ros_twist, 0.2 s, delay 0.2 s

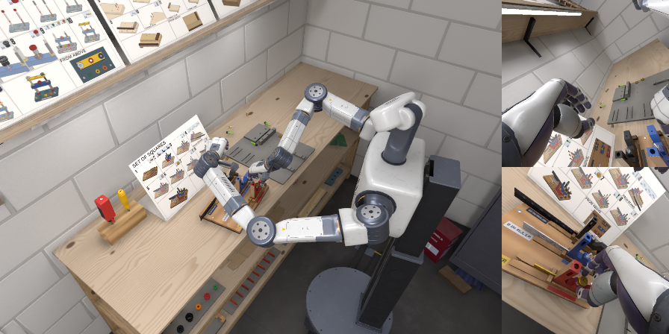R 548 -47 91, 0 0 -100, 99 -14 0, 12, tips 13 28 124, 16 65 125, 6 44 70, -9 40 62, -21 39 56. L 684 -20 265, 10 -57 -82, -14 80 -58, 18, tips 15 -31 124, 21 -64 125, 4 -63 125, -12 -64 122, -27 -66 110. Base. Camera 172 970 1253, 26 -67 -70, -93 -36 -1

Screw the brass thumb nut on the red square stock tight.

right_twist: {linear: {x: -0.004, y: 0.000, z: 0.001}, angular: {x: 0.00, y: 0.02, z: 1.47}}
right_gripper: {position: 0.012}
right_thumb: {thumb_x: 0.005, thumb_y: 0.010, thumb_z: 0.000}
right_index: {index_x: 0.001, index_y: -0.008, index_z: 0.000}
right_middle: {middle_x: 0.000, middle_y: -0.001, middle_z: 0.009}
right_ring: {ring_x: -0.002, ring_y: 0.000, ring_z: 0.012}
right_little: {little_x: -0.001, little_y: 0.000, little_z: 0.008}
left_twist: {linear: {x: 0.000, y: 0.000, z: 0.000}, angular: {x: 0.00, y: 0.00, z: 0.00}}
left_gripper: {position: 0.018}
left_thumb: {thumb_x: 0.000, thumb_y: 0.000, thumb_z: 0.000}
left_index: {index_x: 0.000, index_y: 0.000, index_z: 0.000}
left_middle: {middle_x: 0.000, middle_y: 0.000, middle_z: 0.000}
left_ring: {ring_x: 0.000, ring_y: 0.000, ring_z: 0.000}
left_little: {little_x: 0.000, little_y: 0.000, little_z: 0.000}
cmd_vel: {linear: {x: 0.000, y: 0.000}, angular: {z: 0.00}}
